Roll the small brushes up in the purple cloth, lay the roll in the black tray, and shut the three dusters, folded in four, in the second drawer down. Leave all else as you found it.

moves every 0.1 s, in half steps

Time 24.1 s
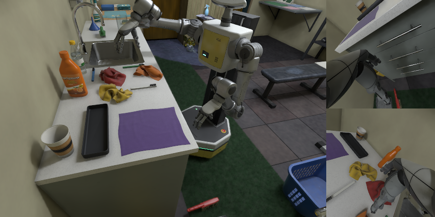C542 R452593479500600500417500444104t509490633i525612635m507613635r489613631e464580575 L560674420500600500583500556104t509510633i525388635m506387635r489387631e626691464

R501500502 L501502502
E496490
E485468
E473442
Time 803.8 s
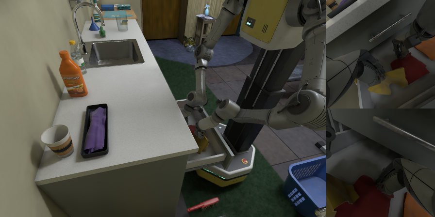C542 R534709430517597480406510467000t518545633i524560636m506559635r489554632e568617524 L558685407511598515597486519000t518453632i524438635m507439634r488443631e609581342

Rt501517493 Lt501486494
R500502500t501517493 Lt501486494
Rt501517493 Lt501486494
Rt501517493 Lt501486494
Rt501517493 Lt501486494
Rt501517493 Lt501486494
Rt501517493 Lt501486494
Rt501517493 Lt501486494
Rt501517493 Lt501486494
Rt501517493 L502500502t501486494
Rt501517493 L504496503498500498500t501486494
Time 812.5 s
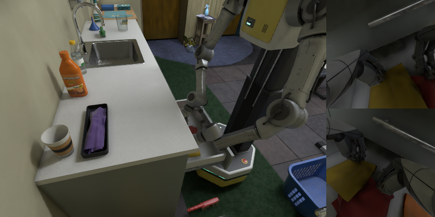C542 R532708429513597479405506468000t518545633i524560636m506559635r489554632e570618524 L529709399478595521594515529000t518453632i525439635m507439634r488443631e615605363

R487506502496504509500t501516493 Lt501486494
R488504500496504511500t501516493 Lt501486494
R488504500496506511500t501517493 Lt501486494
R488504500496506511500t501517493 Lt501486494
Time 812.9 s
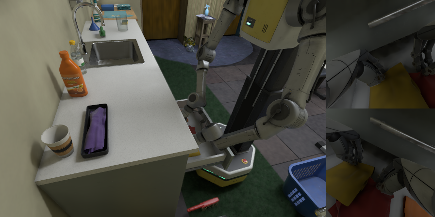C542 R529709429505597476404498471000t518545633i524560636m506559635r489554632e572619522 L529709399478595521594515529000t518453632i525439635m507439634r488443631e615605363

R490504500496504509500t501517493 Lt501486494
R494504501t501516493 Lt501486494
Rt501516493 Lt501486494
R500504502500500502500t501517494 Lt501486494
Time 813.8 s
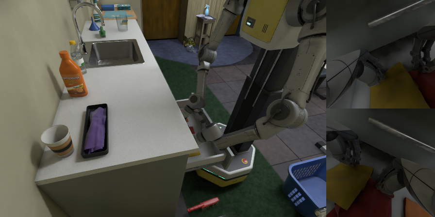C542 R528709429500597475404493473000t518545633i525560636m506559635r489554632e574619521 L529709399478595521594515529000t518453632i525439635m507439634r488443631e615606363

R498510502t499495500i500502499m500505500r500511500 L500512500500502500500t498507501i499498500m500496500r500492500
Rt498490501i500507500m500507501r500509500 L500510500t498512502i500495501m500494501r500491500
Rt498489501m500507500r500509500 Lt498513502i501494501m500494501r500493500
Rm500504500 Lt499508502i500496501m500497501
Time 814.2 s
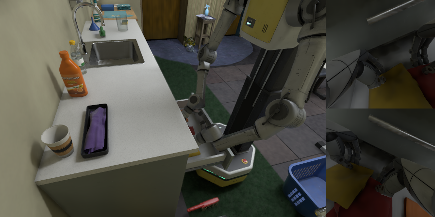C542 R528710429500597475404493473013t516537634i525566636m507566635r489564631e574619520 L529710399478595521595515529013t516463634i525434635m507434635r488434631e615606364

Rt500497500m500501500r500503500 Lt500503500i500499500
hold
Lt500499500
hold
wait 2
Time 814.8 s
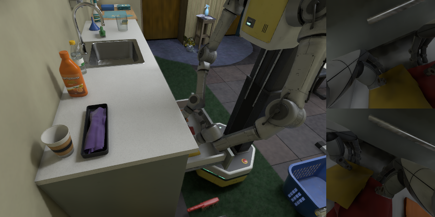C542 R528710429500597475404493473017t516534634i525567636m507567635r489567631e574619520 L529710399478595521595515529016t516466634i525433635m507433635r488432631e615606364

R498502500500500502500
R494502499499502506500 L498500502499498504500
R490502498498502510500 L496498501497498506500
R490500498496502509500 L496498501497498506500
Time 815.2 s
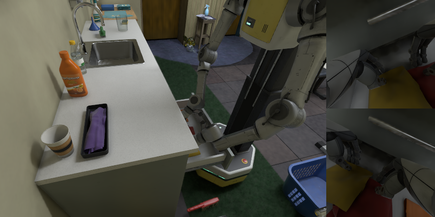C542 R526710429496597474404489474017t516534634i525567636m507567635r489567631e574619519 L528710398476595520594517529016t516465634i525433635m507433635r488432631e615607365

R490498498496502509500 L498498502499498504500
R492496498496502509500 L498494502499498504500
R496494501 L498490502
R498492502499502504500 L500488500
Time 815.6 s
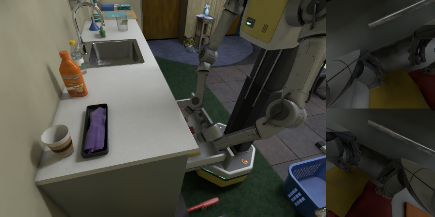C542 R525708428490596472405483475017t516534634i525567636m507567635r489567631e575619519 L528708399474595519593520530016t516465634i525433635m507433635r488432631e616607364

R500490502 L502486500e502486478
R502488500e493500513 L502486500
R502492502 L500488502
R500494500500500502500 L500492502
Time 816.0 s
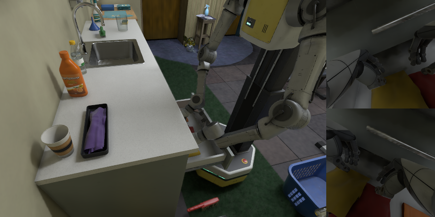C542 R525706428489595472405482476017t516534634i525567636m507567635r489567631e574619521 L528705398474595519593520530016t516465634i525433635m507433635r488432631e616605361

hold
hold
hold
R507496505 L507494503
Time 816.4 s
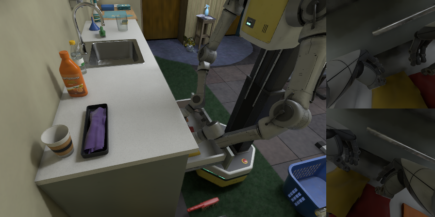C542 R525705428488595472405481476017t516534634i525567636m507567635r489567631e574619521 L528704398474595519593520530016t516465634i525433635m507433635r488432631e616604361

R515488509498500502500 L516486503
R524480515 L526478503
R529476518497500504500 L534472504
R530474522 L536466505500500502500
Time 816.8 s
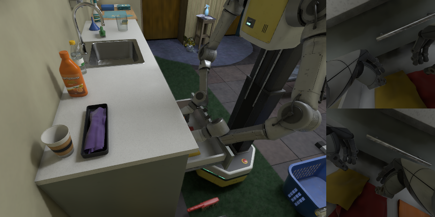C542 R530700431487595471405480476017t516534634i525567636m507567635r489567631e576621528 L534698399474595519593520530016t516465634i525433635m507433635r488432631e621602356

R526474525499502504500 L536466503e526474462
R521474530498502508500 L536468501502504502500
R516474534497502514500e508500542 L535470499502506502500
R513474539497502514500 L535470497502508502500
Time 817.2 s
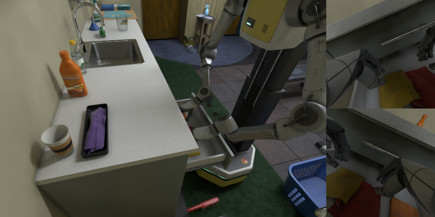C542 R534694437480593470406473478017t516534634i525567636m507567635r489567631e579622537 L542691399472594520594521528016t516465634i525433635m507433635r488432631e626597350

R513474541497502514500 L535470499502508502500
R510476543497502516500 L535470497502508502500
R508476542497502516500 L535470497504508503500
R508476542497502516500 L535468497504508503500e527462466
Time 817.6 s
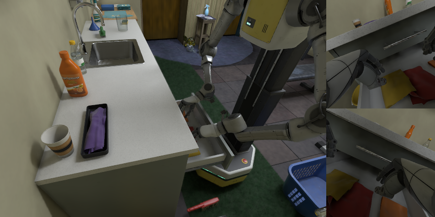C542 R536688446470590469409463480017t516534634i525567636m507567635r489567631e581621547 L549684398472593523595523523016t516465634i525433635m507433635r488432631e633592344

R508476542497502514500 L535470499502508502500
R505482536498502512500 L527476497502508500500
R503488525498502508500 L521484498502506500500
R502494513
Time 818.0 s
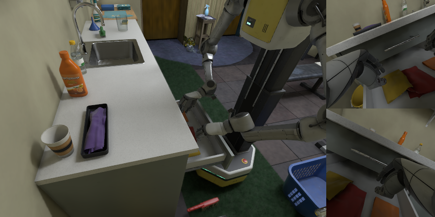C542 R537683452463587468412456482017t516534634i525567636m507567635r489567631e583620554 L555679397472593525595524519016t516465634i525433635m507433635r488432631e637587339

R499500506500500502500
L498502502
hold
L500502502
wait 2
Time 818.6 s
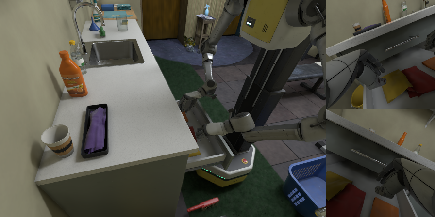C542 R537683452463587468412456481017t516534634i525567636m507567635r489567631e583620554 L555679397472593525595524519016t516465634i525433635m507433635r488432631e637586339

L498504502
hold
hold
hold
R495504515500500502500e492496511 L500504508498500498500t501496500i500503500m500504500r500504500
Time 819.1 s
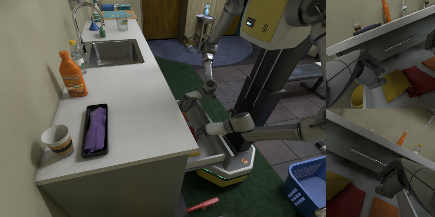C542 R537683452463587468412456481017t516534634i525567636m507567635r489567631e583620554 L555679397472593525595524519016t516465634i525433635m507433635r488432631e637587339

R492502531499500504500e492492523 L501506516499500494500t501495500i500505500m500505500r500505500
R488502551499502506500e495488538 L499510526500498490500t501495500i500505500m500506500r500505500
R488502563499502506500e498486544 L498512530498498487500t500498499i500501499m500501499r500504500
R487502569500502508500e497482550 L500514535496498487500t501493498i499503499m500502499
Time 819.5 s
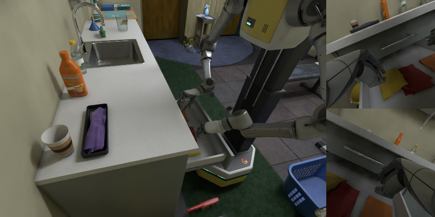C542 R535683462459586468414452482017t516534634i525567636m507567635r489567631e582618562 L555681402478594525596518519006t517460634i525438635m507438635r488438631e634588340

R485502568500502508500 L501514535496498487500t500499500i500501500m500501500
R485504568500502508500 L500514535496498487500t500496499i500503500m500502500
R485504568500502508500 L499514536499498485500t500497499i500503499m500502499
R485504568501500506500 L499518538499498485500t500495498m500502499e463508513
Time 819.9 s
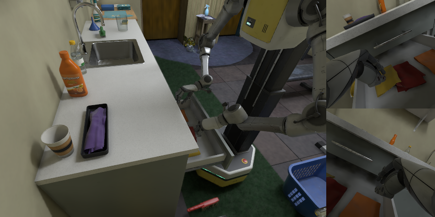C542 R532683476454583470417447483017t516534634i525567636m507567635r489567631e582614571 L556684409486596523597509521000t518456633i525441635m507440635r488439631e628591343

R485502568501500504500 L496522540496498487500t499503501i500499501m500500501
R485504568501500504500e491472545 L494524544496498487500t499500500i500500501m500500501
R485504570501502504500e492470543 L493526546496498487500t500498500i500502500m500501500
R484504570502502502500e494470542 L493528546498498487500t499503501i500499500m500499500
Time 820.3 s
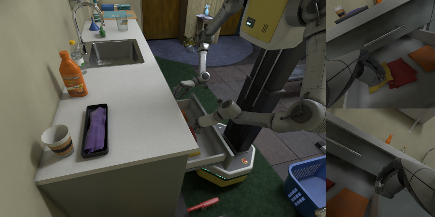C542 R529682490451582470418445483017t516534634i525567636m507567635r489567631e580608581 L556688418495598521598500522000t518455633i525441635m507441635r488439631e620595349

R487504569504500503500e496470542 L491528545498498487500m500499500
R487504569504500503500e496470540 L492528543496498487500t499504501
R486506571504500503500e497470538 L494528542496498489500
R488506571504500503500e499468538 L493528535498498491500
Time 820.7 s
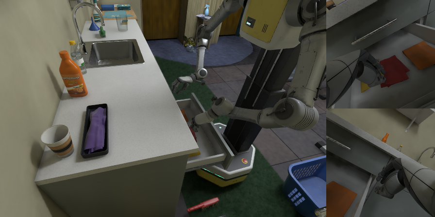C542 R526682505449582472419444482017t516534634i525567636m507567635r489567631e579602589 L555694426503598520597492524003t517459634i525440635m507440635r488439631e614600356

R491506570504500501500e499468536 L494530529497500493500
R493506570504502499500e499468536 L495530524497500495500
R493506570504502499500 L496532520499500496500
R493508570504502499500 L497532516499500496500
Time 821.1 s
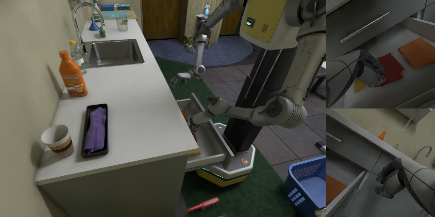C542 R525683519449582475419444481017t516534634i525567636m507567635r489567631e579596596 L554700432507598518596488524003t517459634i525439635m507440635r488439631e611603362

R491508570507500497500 L497532516
R493508570507500497500 L497532516498500498500
R493506568 L495532515498502498500
R493506556504502499500 L496526511e489506516
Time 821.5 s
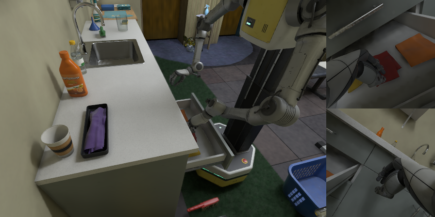C542 R523684534450584478419446479017t516534634i525567636m507567635r489567631e580590601 L553706435509598518596487523003t517459634i525439635m507440635r488439631e610607368

R494506540 L498520510498500498500
R498506522
hold
hold
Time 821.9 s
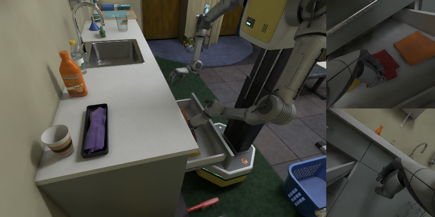C542 R523684539450584480418447478017t516534634i525567636m507567635r489567631e580588603 L554708436510598517596486524003t517459634i525439635m507440635r488439631e609608370

R498504502 L498504502
hold
hold
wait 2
R498506500
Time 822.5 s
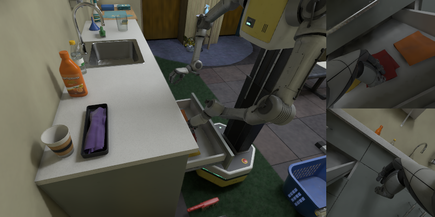C542 R523684539450584480418447479017t516534634i525567636m507567635r489567631e580588603 L553708436510598517596486524003t517459634i525439635m507440635r488439631e609608370

hold
hold
hold
L499504496
L500506490
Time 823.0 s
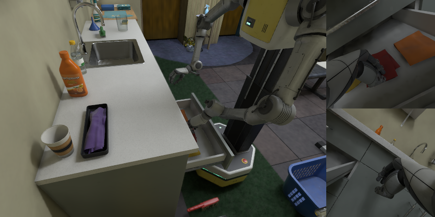C542 R523685539450584480418447479017t516534634i525567636m507567635r489567631e580588603 L553709435510598517596486524003t517459634i525439635m507440635r488439631e609608370

L501508482
L503510476
L503508472500500502500
L505508472
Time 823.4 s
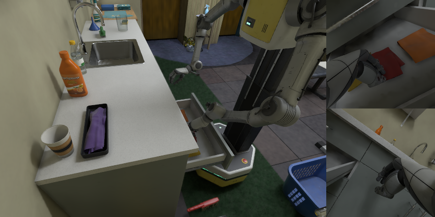C542 R523685539450584480418447478017t516534634i525567636m507567635r489567631e580588603 L554710430510598517596487524003t517459634i525439635m507440635r488439631e611607367

L505506474e504488478
L505506474500500498500
L505506474
L507506475
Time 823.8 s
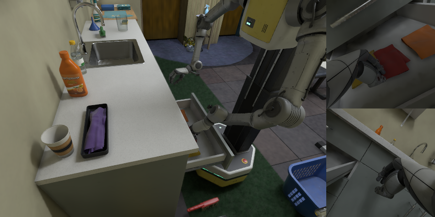C542 R523685539450584480418447479017t516534634i525567636m507567635r489567631e580588603 L556710424510598517596486523003t517459634i525439635m507440635r488439631e612605364

L507506475500500498500
L507506475
L509506475500502498500
L509504475
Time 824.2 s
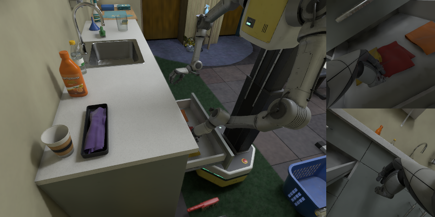C542 R523685539450584480418447479017t516534634i525567636m507567635r489567631e580588603 L558711419511598517596485523003t517459634i525439635m507440635r488439631e614604361

L511504476500500498500e502482478
L511502476e502482478
L508500477500500498500e506484479
L510498478
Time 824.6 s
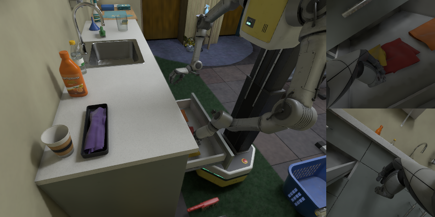C542 R523685539450584480418447478017t516534634i525567636m507567635r489567631e580588603 L560711414512598518596484523003t517459634i525439635m507440635r488439631e616601357

L510494481500500498500
L510488481500500498500
L510486481503500496500
L509484483
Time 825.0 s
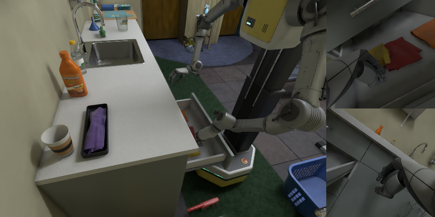C542 R523685539450584480418447479017t516534634i525567636m507567635r489567631e580588603 L563708410514597519596482523003t517459634i525439635m507440635r488439631e618598353

L507484485502502500500
L507482487
L506480489502502500500
L506478491502502502500
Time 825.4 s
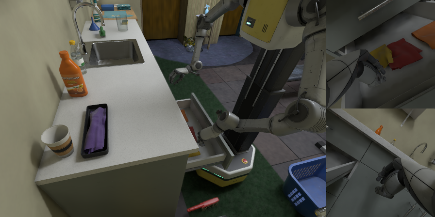C542 R523685539450584480418447479017t516534634i525567636m507567635r489567631e580588603 L564703407513597520596482521003t517459634i525439635m507440635r488439631e620595349

L504478491502502502500e507476475
L506478491502502502500e505474474
L503476493504502503500
L503478493
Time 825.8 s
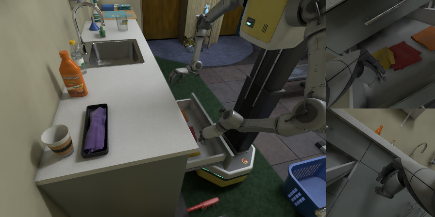C542 R523685539450584480418447479017t516534634i525567636m507567635r489567631e580588603 L565698405511597521597484520003t517459634i525439635m507440635r488439631e622591345

L503482494
L503488496
L500496498500502502500
hold
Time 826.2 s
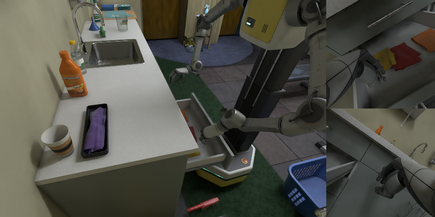C542 R523685539450584480418447479017t516534634i525567636m507567635r489567631e580588603 L566695404511597521597485519003t517459634i525439635m507440635r488439631e623589342

L500504500500500500500
hold
L498502502
L493504505
L488508508
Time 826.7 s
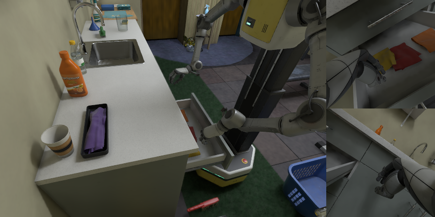C542 R523685539450584480418447478017t516534634i525567636m507567635r489567631e580588603 L566695404511597521597485519003t517459634i525439635m507440635r488439631e623589343

L484510511498498500500
L479512512496496501500
L475514514496496501500
L475514514496498501500
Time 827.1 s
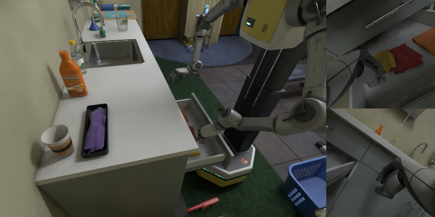C542 R523685539450584480418447479017t516534634i525567636m507567635r489567631e580588603 L562697407510598520597486521003t517459634i525439635m507440635r488439631e620592346

L475514512496498501500
L477514514496496501500e479508514
L477516512
L479518514496498501500
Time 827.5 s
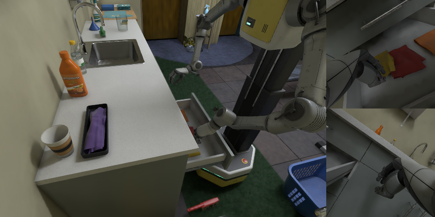C542 R523685539450584480418447478017t516534634i525567636m507567635r489567631e580588603 L557700409509598518596487523003t517459634i525439635m507440635r488439631e616595350

L482522511
L484524511496500501500
L486524510494500501500
L488524512
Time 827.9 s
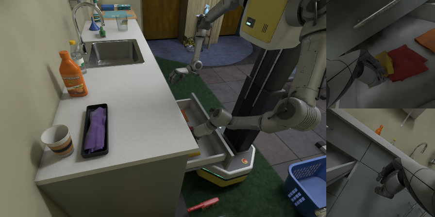C542 R523685539450584480418447478017t516534634i525567636m507567635r489567631e580588603 L554704411508599514596489524003t517459634i525439635m507440635r488439631e614598354

L490526512
L491526513
L494522511e493508513
L497516507e492504509
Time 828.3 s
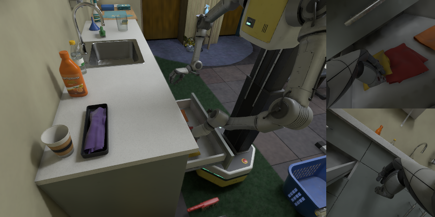C542 R523685539450584480418447478017t516534634i525567636m507567635r489567631e580588603 L552709413508599514596489524003t517459634i525439635m507440635r488439631e613602359

L497510504
hold
hold
hold
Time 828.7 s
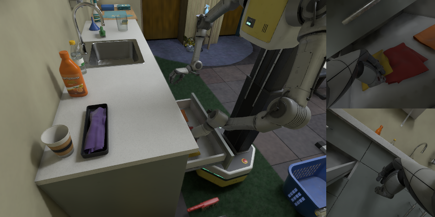C542 R523685539450584480418447478017t516534634i525567636m507567635r489567631e580588603 L552710413508599514596489524003t517459634i525439635m507440635r488439631e612602360

L500490500498500502500
L504476499
L509460496499502504500
L512450488503504507500e519466453
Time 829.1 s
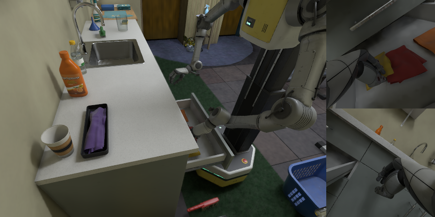C542 R523685539450584480418447479017t516534634i525567636m507567635r489567631e580588603 L553703413506599513597491524003t517459634i525439635m507440635r488439631e614600356

L518446481506504509500e531460447
L523446476508504512500e541460445
L526448472510506514500e551460447
L528450471510506514500
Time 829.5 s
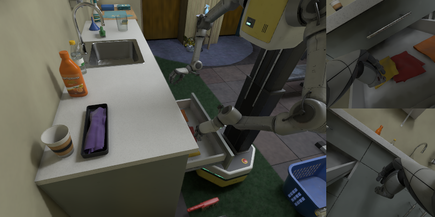C542 R523685539450584480418447478017t516534634i525567636m507567635r489567631e580588603 L558691407497598518598499520003t517459634i525439635m507440635r488439631e622593346

L532452471509506516500
L536454472508506520500
L538456471508506524500e578466466
L538460471506506523500
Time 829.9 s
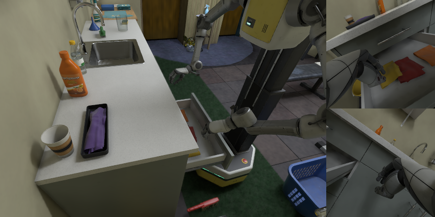C542 R523685539450584480418447479017t516534634i525567636m507567635r489567631e580588603 L565681402484596523598513516003t517459634i525439635m507440635r488439631e636586339

L533468478507506518500
L523478484506504513500
L512490492
hold
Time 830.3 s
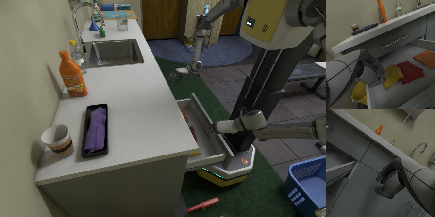C542 R523684539450584480418447479017t516534634i525567636m507567635r489567631e580588603 L569676399477594526597520514004t517459634i525439635m507440635r488439631e645582336

hold
hold
L512502500500500502500
L528502503499498506500
L546504507498496510500
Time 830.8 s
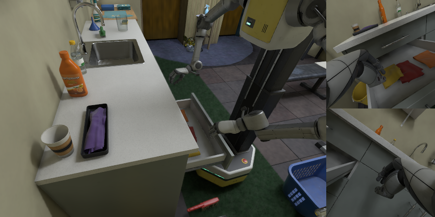C542 R523685539450584480418447478017t516534634i525567636m507567635r489567631e580588603 L572676399475593525596522515004t517459634i525439635m507440635r488439631e648582336

L559506509500496512500e542498504
L565506510500498512500
R498504502 L565510510498496512500
L563516512498496512500
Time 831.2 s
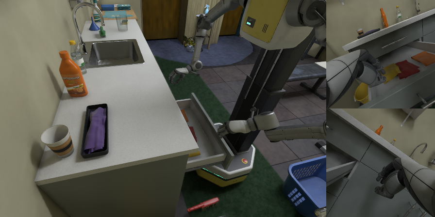C542 R523685539450584480418447478017t516534634i525567636m507567635r489567631e580588603 L584677400466591523594531517004t517459634i525439635m507440635r488439631e657583338

L559524513496494509500
L552532514496494509500
L546540515494492509500e523528527
L536546515495492507500
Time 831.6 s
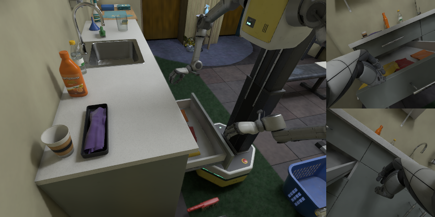C542 R523684539450584480418447479017t516534634i525567636m507567635r489567631e580588603 L596682403458589519590538520004t517459634i525439635m507440635r488439631e664588343

L524554513493492505500
L510562510493492505500
L502564509491492504500
L499554506493494503500
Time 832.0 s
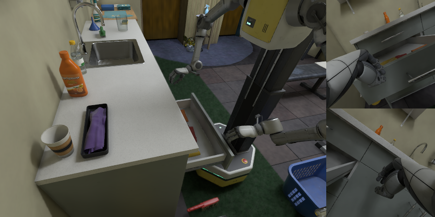C542 R523684539450584480418447478017t516534634i525567636m507567635r489567631e580588603 L599694405453587513587543523004t517459634i525439635m507440635r488439631e665598353

L497540504496496501500
L497522504
L498508502498498500500
hold
